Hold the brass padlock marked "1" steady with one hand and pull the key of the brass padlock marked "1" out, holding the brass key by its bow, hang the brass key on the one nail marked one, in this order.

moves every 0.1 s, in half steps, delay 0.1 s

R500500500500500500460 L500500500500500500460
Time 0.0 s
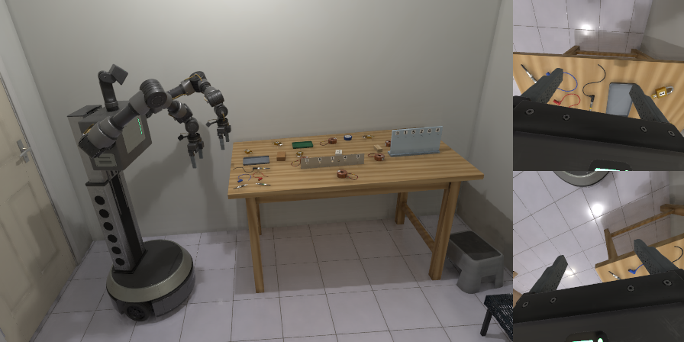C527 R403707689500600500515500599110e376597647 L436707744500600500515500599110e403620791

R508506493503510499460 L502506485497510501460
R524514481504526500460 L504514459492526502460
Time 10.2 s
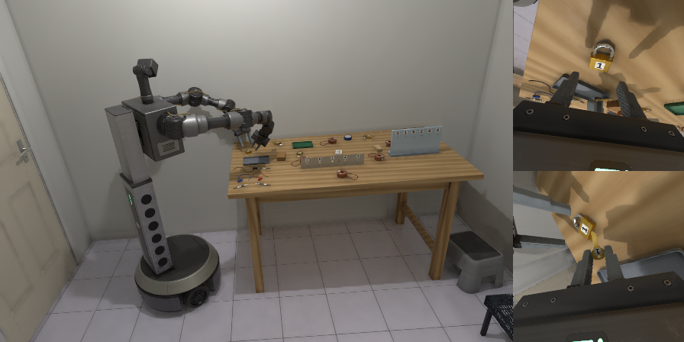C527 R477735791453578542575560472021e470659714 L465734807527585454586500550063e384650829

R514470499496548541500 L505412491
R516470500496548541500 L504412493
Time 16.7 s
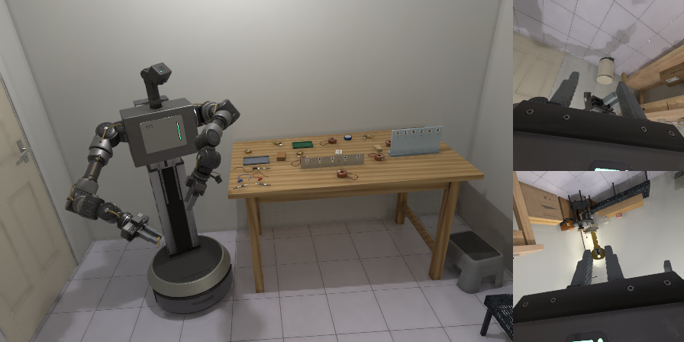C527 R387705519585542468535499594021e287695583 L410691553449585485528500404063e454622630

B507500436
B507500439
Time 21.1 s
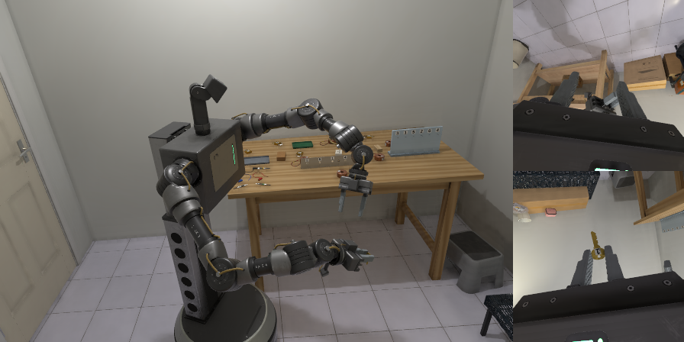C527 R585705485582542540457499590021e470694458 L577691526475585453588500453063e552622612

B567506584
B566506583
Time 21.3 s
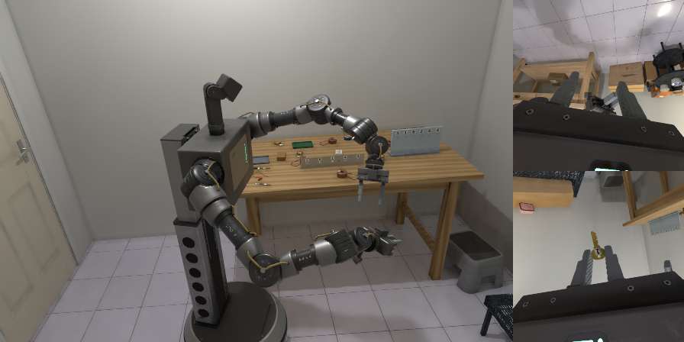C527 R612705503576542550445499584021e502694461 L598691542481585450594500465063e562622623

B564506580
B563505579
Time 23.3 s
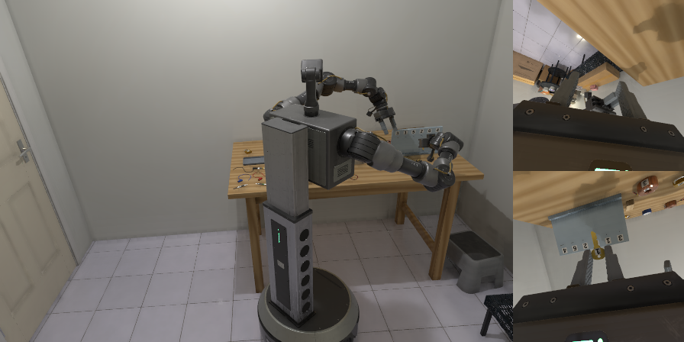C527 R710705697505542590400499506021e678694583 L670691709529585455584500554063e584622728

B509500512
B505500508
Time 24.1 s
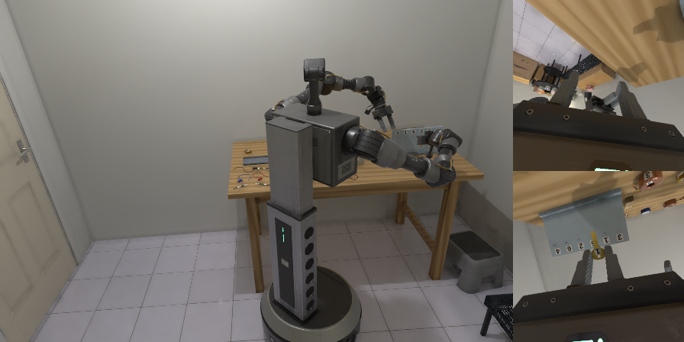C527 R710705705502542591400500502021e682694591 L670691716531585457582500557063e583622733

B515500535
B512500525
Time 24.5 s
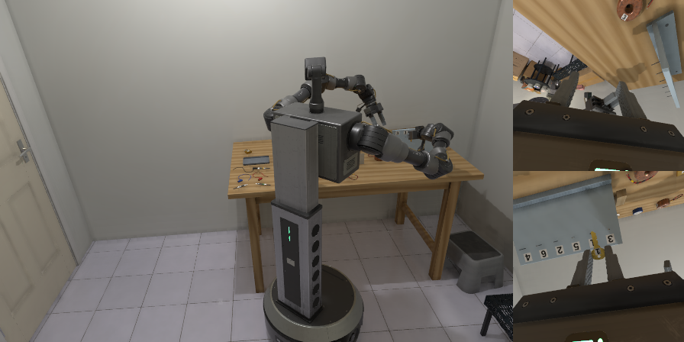C527 R705705727493543590400499492021e688694609 L664692734535584459576500565063e575622741

hold
hold
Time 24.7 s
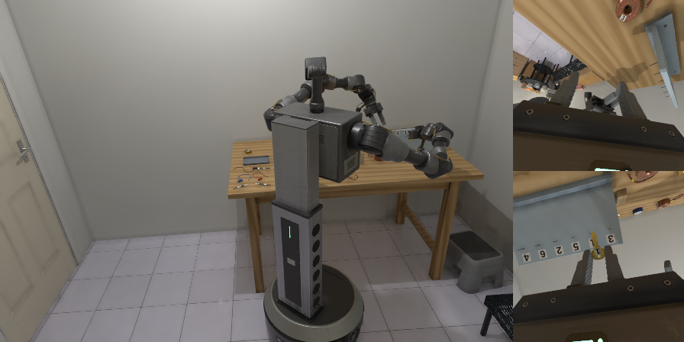C527 R705705726493542590400499493021e688694608 L664691733535585459576500565063e576622740

hold
hold
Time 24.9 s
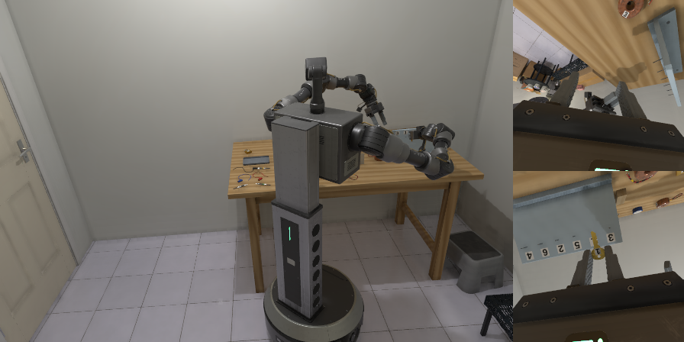C527 R705705725493542591400500493021e688694608 L664691732535585460576500565063e576622740

R500498500
hold
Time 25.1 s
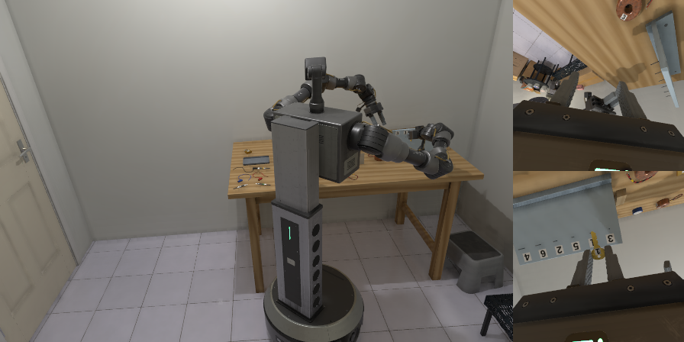C527 R705705726493542590400500493021e688694608 L664691733535585459576500565063e575622740

hold
hold
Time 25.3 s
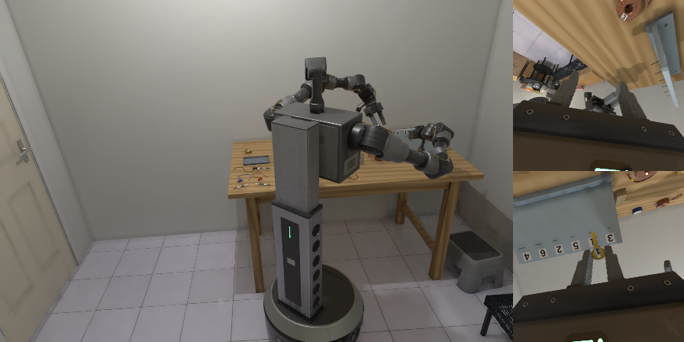C527 R705705725493542590400500492021e688694608 L664691732535585460576500565063e575622740

R504508521500502500500
R513516539500504500500
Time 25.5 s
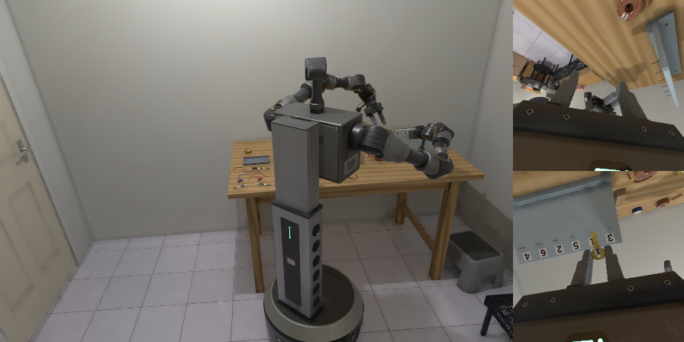C527 R705705725493542590400500492021e688694608 L664691732535585460576500565063e575622740

R518522558498506499500
R521524564498508499500
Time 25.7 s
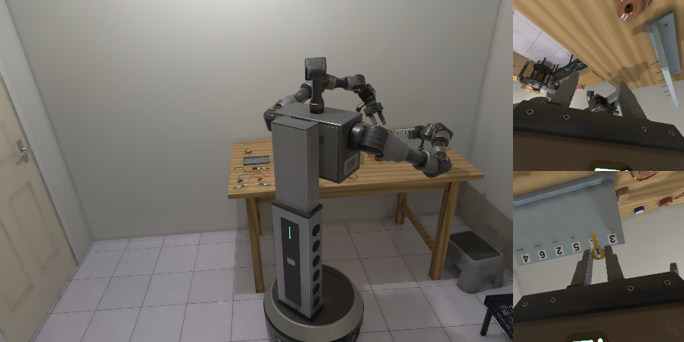C527 R706706730494542591400499493021e687694612 L664691733535585460576500565063e575622740

R517522555
R513514539501506498500
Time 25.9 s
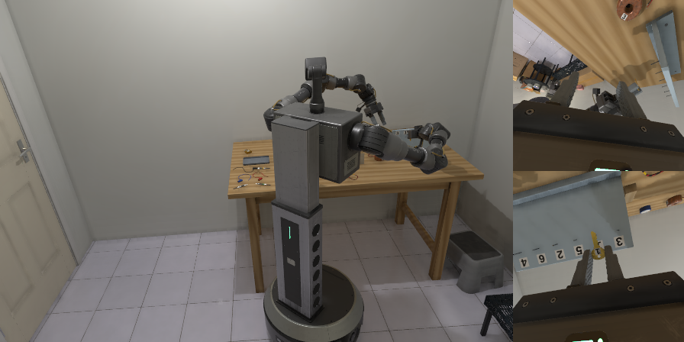C527 R709709737496543590400499496021e686692619 L664691732535585460576500565063e575622740

R507506520
hold
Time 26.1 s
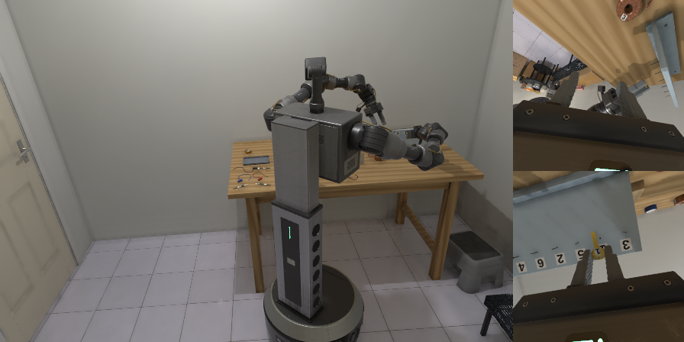C527 R710711741498543590400500498021e684691624 L664691733535585460576500565063e575622740

hold
hold
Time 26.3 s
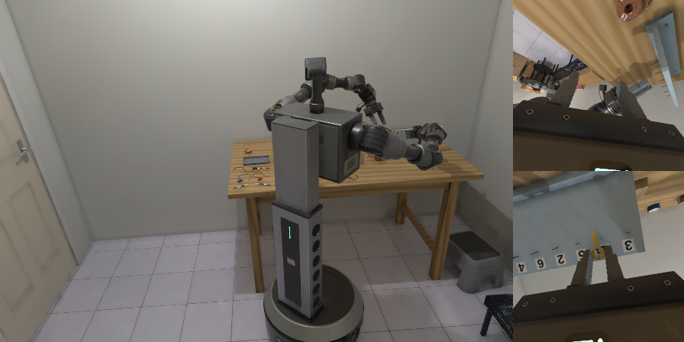C527 R710711742499542591400500499021e684691624 L664691733535585460576500565063e575622740

R496510503
R493520508
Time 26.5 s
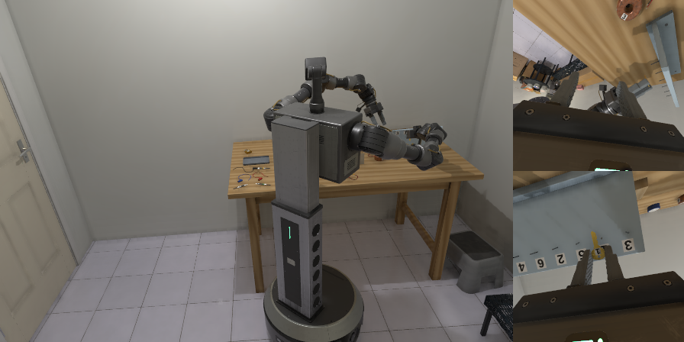C527 R710711742499542591400500499021e684691624 L664691732535585460576500565063e575622740

R490528513
R489528517
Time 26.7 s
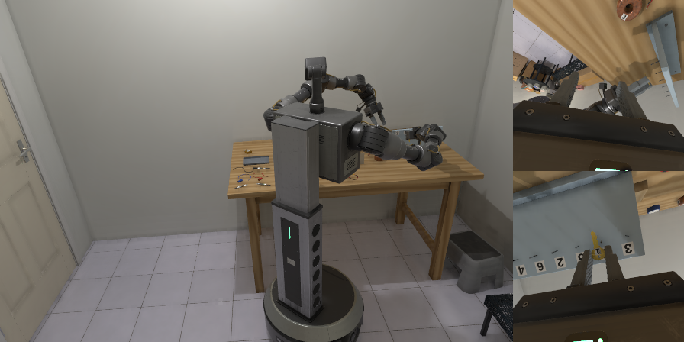C527 R710713743499542591400500499021e683692625 L664691733535585460576500565063e575622740

R493522517
R497510514
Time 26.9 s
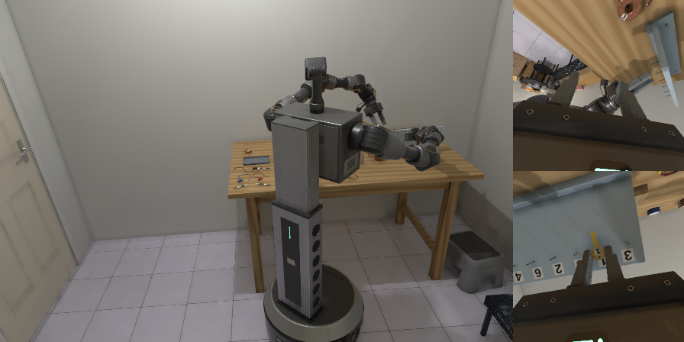C527 R709716745499542591400500499021e682693626 L664691733535585460576500565063e575622740

R500502509
hold
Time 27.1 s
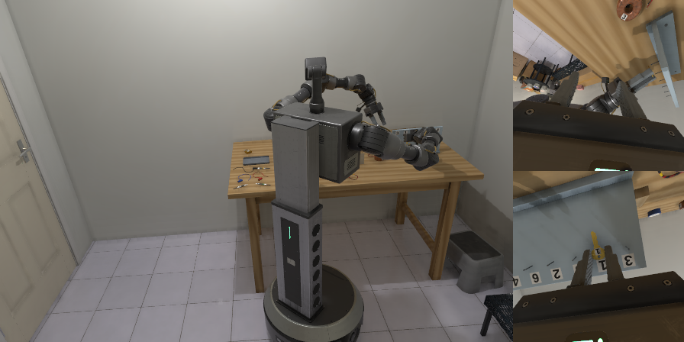C527 R708718746499542591400500498021e681693628 L664691733535585460576500565063e575622740

R500500500
hold
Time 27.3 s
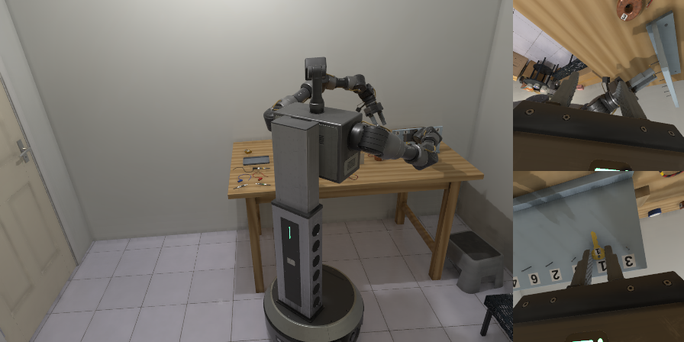C527 R708718747499542591400500499021e681692629 L664691733535585460576500565063e575622740

hold
R499500502
R498500503
R499500506
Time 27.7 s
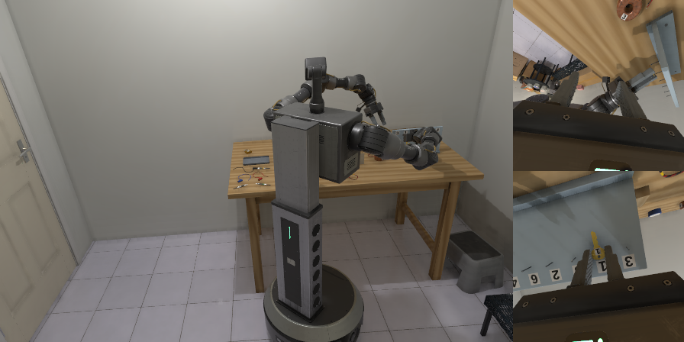C527 R708718747499542591400500499021e681692629 L664691733535585460576500565063e575622740

R499500506
R498500508
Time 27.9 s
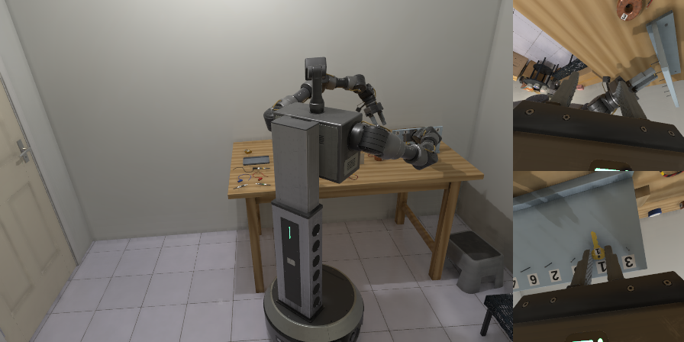C527 R708718748499542591400500499021e681692629 L664691733535585460576500565063e575622740

R500502509
R500502512
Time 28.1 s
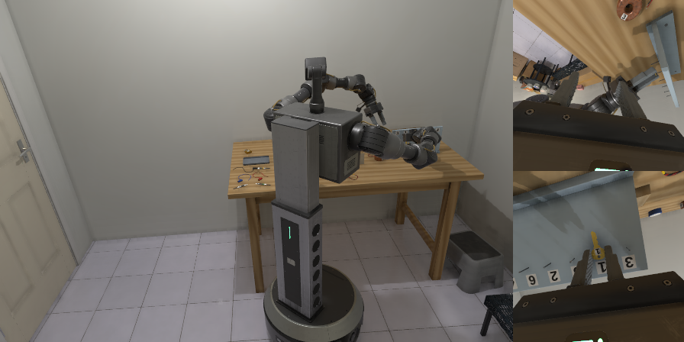C527 R708718748499542591400500499021e680692630 L664691733535585460576500565063e575622740

R499502513
R500502509
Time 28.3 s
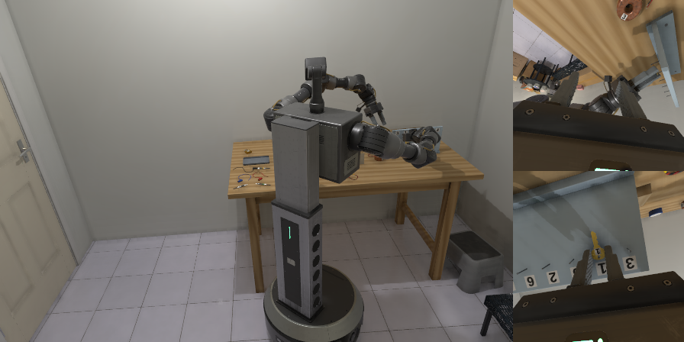C527 R708719750499542591400500498021e680691632 L664691733535585460576500565063e575622740

hold
hold
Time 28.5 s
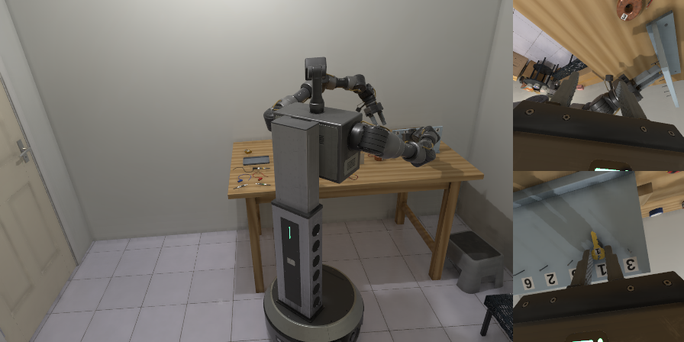C527 R708719751499542591400500499021e680690633 L664691733535585460576500565063e575622740

hold
R500500500500500500527
hold
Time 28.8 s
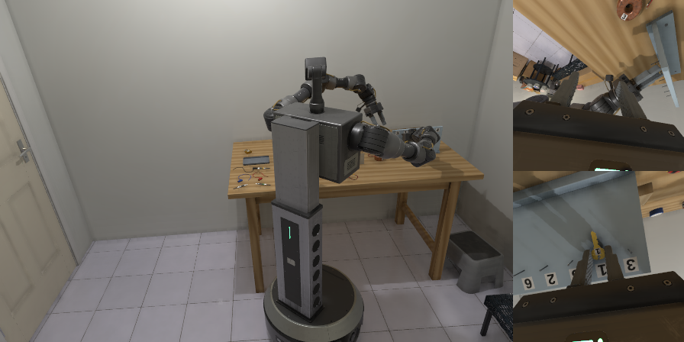C527 R708719751499542591400500499021e680690633 L664691732535585460576500565063e575622740

hold
hold
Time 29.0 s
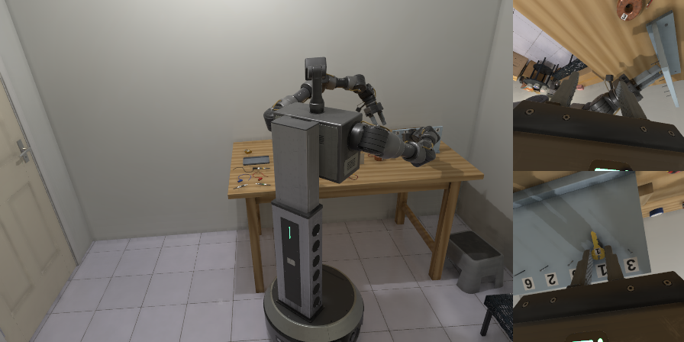C527 R708719751499542591400500499021e680690633 L664691733535585460576500565063e575622740

hold
hold
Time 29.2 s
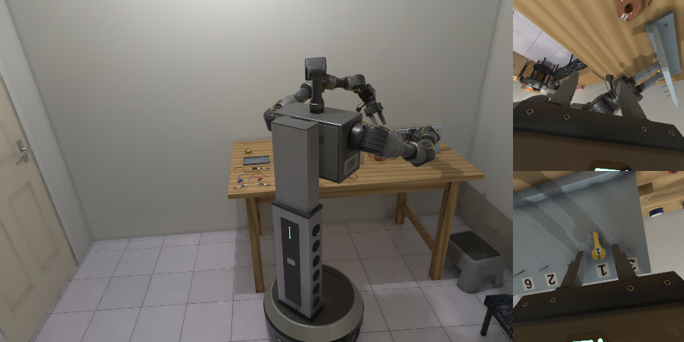C527 R708719751499542591400500499048e680690633 L664691733535585460576500565063e575622740

hold
R499498497
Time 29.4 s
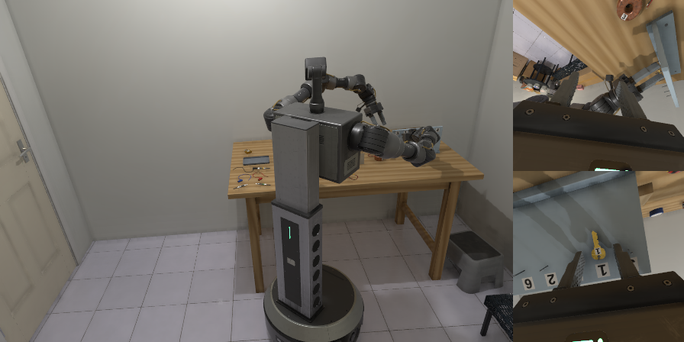C527 R708719751499542591400500499048e680690633 L664691733535585460576500565063e575622740

R499496486
R500494468
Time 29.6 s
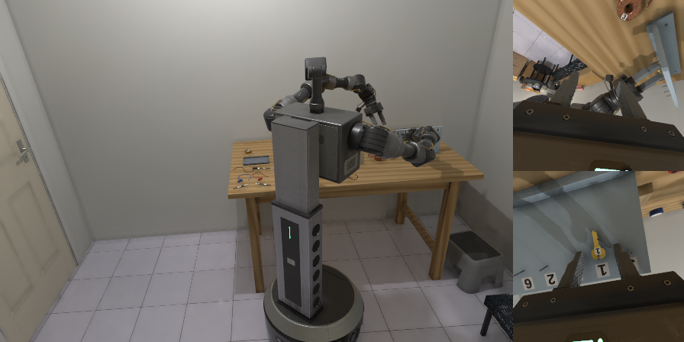C527 R708719751499542591400500499048e680690633 L664691733535585460576500565063e575622740

R501492448
R502488430
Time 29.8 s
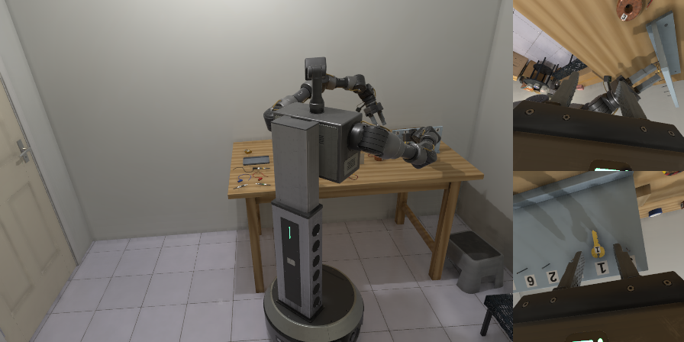C527 R708718748499542591400500499048e681692629 L664691733535585459576500565063e575622740

R502488430
R500490447
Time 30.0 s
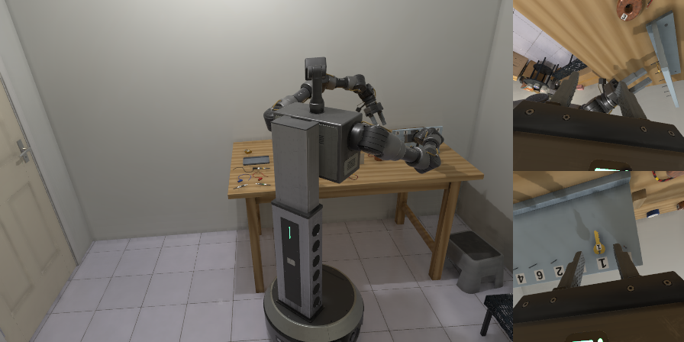C527 R709717738499542591400500499048e684697618 L664691733535585460576500565063e575622740

R499494470
R498498487
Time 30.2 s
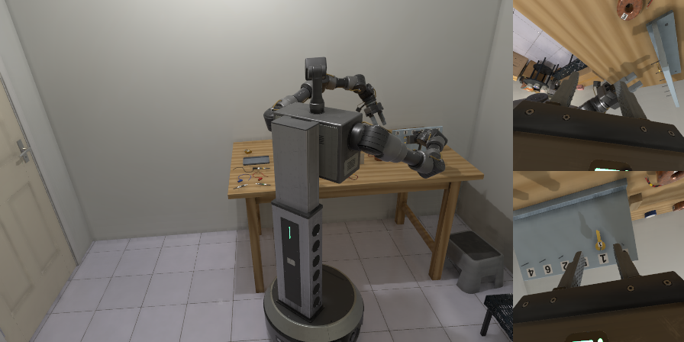C527 R709716734499542591400500499048e684697616 L664691732535585460576500565063e575622740

hold
hold
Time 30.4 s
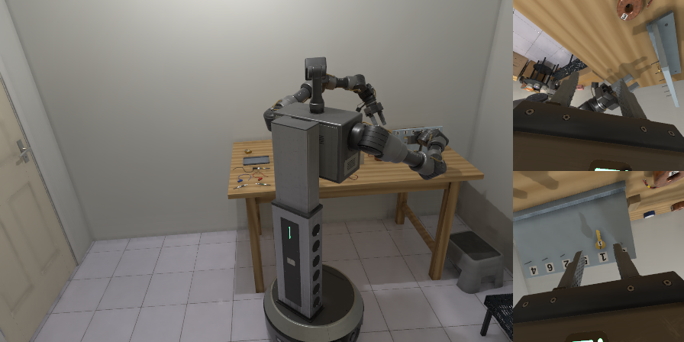C527 R708716732499542591400500499048e684698614 L664691733535585460576500565063e575622740

hold
hold
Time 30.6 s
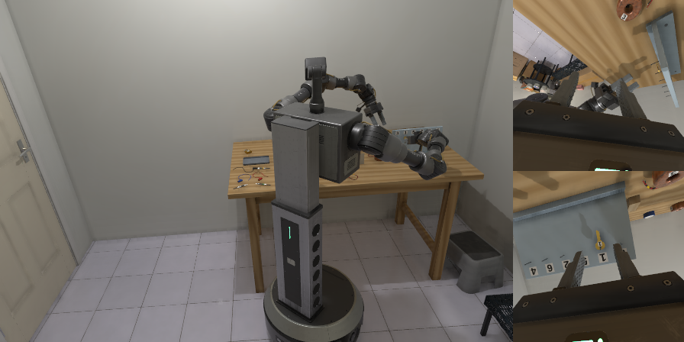C527 R708716732499542591400500499048e684698614 L664691733535585460576500565063e575622740

hold
hold
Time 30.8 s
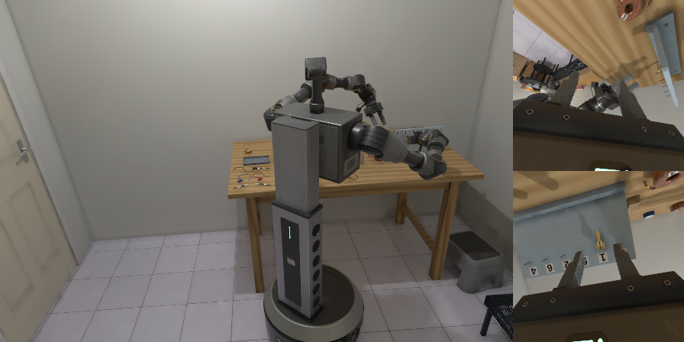C527 R708716732499542591400500499048e684698614 L664691733535585460576500565063e575622740

hold
hold
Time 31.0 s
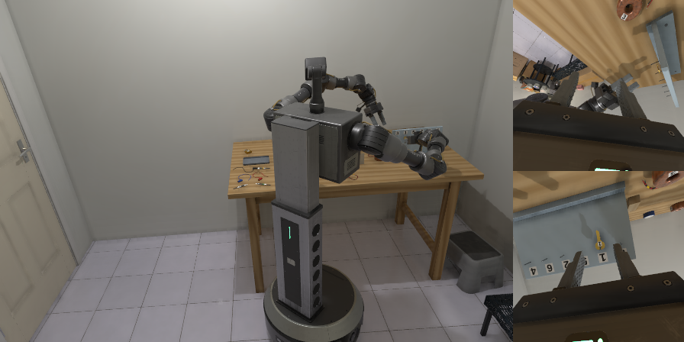C527 R708716732499542591400500499048e684698614 L664691733535585460576500565063e575622740

hold
hold
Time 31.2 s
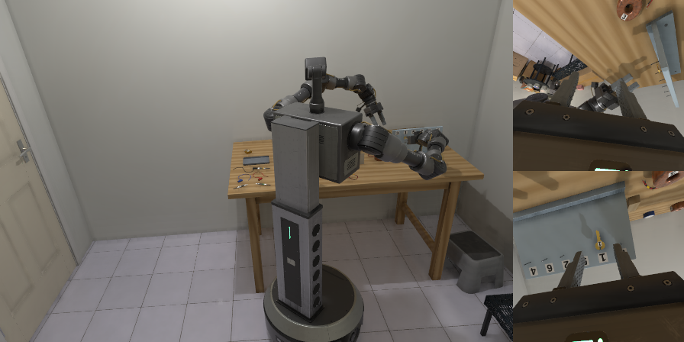C527 R708716732499542591400500499048e684698614 L664691733535585460576500565063e575622740

done
